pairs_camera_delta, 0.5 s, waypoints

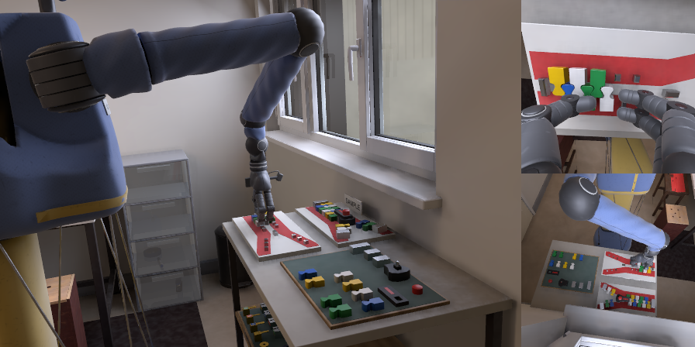R 6 159 1601, 7 98 21, 24 19 -95, 32, tips 0 -30 160, 15 25 161, -15 25 160. Camera 537, -7 -97 -21

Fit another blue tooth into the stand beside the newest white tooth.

position x=+43 y=+20 z=-168 grip=+8 thumb thumb_x=+0 thumb_y=-3 thumb_z=+0 index index_x=+0 index_y=+6 index_z=-1 middle middle_x=+0 middle_y=+6 middle_z=+0
